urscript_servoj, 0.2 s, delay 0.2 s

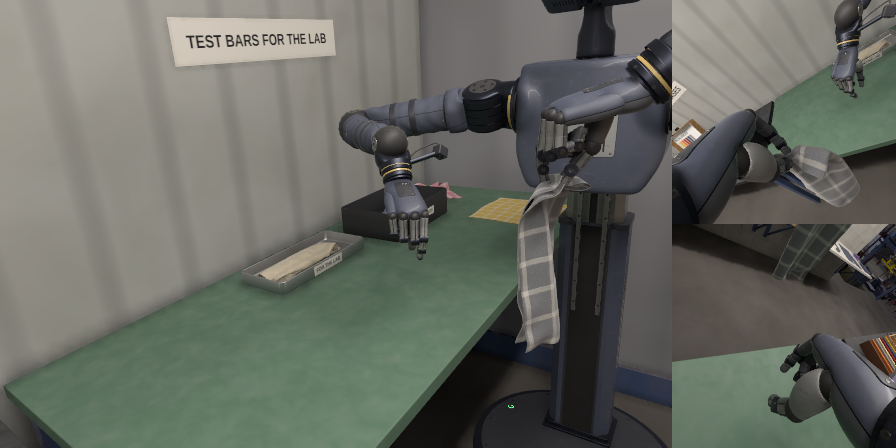R joints 66 75 -71 127 78 -54 7, 441 -223 173, 0 0 -100, 70 71 0, 21, tips 15 22 124, 15 71 125, 6 44 74, -10 40 66, -21 39 60. L joints 103 38 -88 81 128 -59 -37, 588 65 368, 6 -23 -97, -23 94 -24, 0, tips 12 -42 124, 17 -59 126, 7 -45 63, -10 -43 56, -22 -42 51. Torso joints 724. Base. Camera 1228 216 530, -74 -60 -31, -60 79 -9
servoj([1.1535, 1.3034, -1.2354, 2.2191, 1.3677, -0.9387, 0.1284]) # right
rq_move(200) # right
set_thumb([0.015, 0.022, 0.124]) # right
set_index([0.015, 0.071, 0.125]) # right
set_middle([0.006, 0.044, 0.074]) # right
set_ring([-0.010, 0.040, 0.066]) # right
set_little([-0.021, 0.039, 0.060]) # right
servoj([1.8039, 0.6565, -1.5388, 1.4143, 2.2265, -1.0219, -0.6465]) # left
rq_move(255) # left
set_thumb([0.012, -0.042, 0.124]) # left
set_index([0.017, -0.059, 0.126]) # left
set_middle([0.007, -0.045, 0.063]) # left
set_ring([-0.010, -0.043, 0.056]) # left
set_little([-0.022, -0.042, 0.051]) # left
set_torso([0.724])
set_base([0.000, 0.000, 0.0000])

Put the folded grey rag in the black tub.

servoj([1.1537, 1.3011, -1.2359, 2.2150, 1.3696, -0.9391, 0.1258]) # right
rq_move(199) # right
set_little([-0.021, 0.039, 0.059]) # right
servoj([1.7981, 0.6485, -1.5346, 1.4006, 2.2330, -1.0309, -0.6589]) # left
set_thumb([0.016, -0.053, 0.120]) # left
set_index([0.018, -0.048, 0.122]) # left
set_middle([0.007, -0.044, 0.063]) # left
set_little([-0.021, -0.042, 0.051]) # left
set_base([0.000, 0.000, -0.0794])
